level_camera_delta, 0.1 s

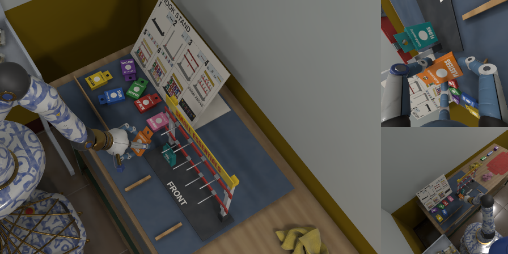R -97 1550 788, 61 73 31, -78 48 40, 58, tips 0 -36 147, 32 19 146, -33 19 147. Base. Camera 1674, 4 87 48, 100 -5 0

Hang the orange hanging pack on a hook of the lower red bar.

R527499445519498483485t500504499i495497499m505496499
